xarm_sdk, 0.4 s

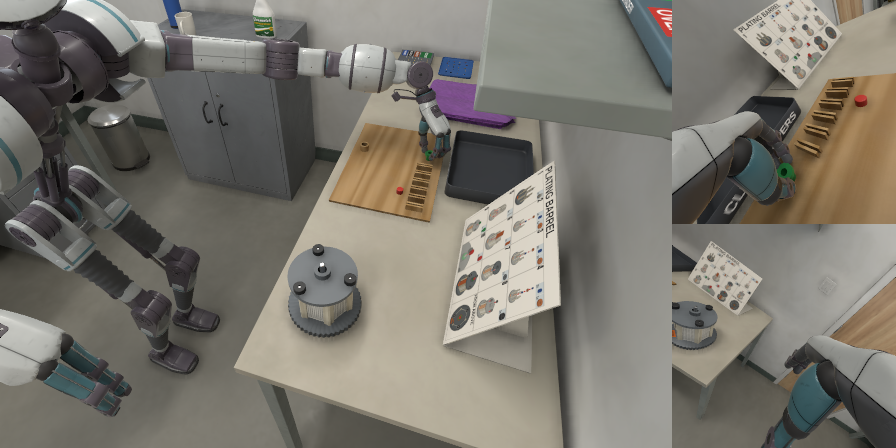R 515 -496 340, 0 0 -100, 100 0 0, 119, tips 21 -14 152, 30 130 154, 6 130 155. L 924 539 43, 0 0 -100, -81 58 0, 23, tips 21 -36 154, 34 -79 155, 9 -79 156. Base. Camera 915 -585 844, -20 65 -73, 96 27 -2
right.set_servo_cartesian([515.1, -496.3, 339.7, 180.0, 0.0, 90.0])
right.set_gripper_position(850)
right.move_thumb(21.3, -13.6, 151.9)
right.move_index(30.0, 129.6, 153.6)
right.move_middle(5.7, 130.3, 154.5)
left.set_servo_cartesian([923.8, 538.9, 43.4, 179.8, 0.1, -125.8])
left.set_gripper_position(164)
left.move_thumb(21.3, -35.6, 154.3)
left.move_index(34.0, -78.7, 155.4)
left.move_middle(9.0, -79.2, 155.7)
base.move(0.0, 0.0, 0.0)

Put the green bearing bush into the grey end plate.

right.set_servo_cartesian([515.3, -496.1, 339.6, 180.0, 0.0, 90.0])
right.move_index(30.0, 129.5, 153.6)
right.move_middle(5.7, 130.2, 154.5)
left.set_servo_cartesian([923.8, 539.1, 47.3, 179.7, 0.0, -125.8])
left.set_gripper_position(37)
left.move_thumb(24.9, -67.7, 142.4)
left.move_index(31.7, -64.9, 150.2)
left.move_middle(7.8, -65.1, 148.1)
base.move(0.1, -0.1, 0.0)
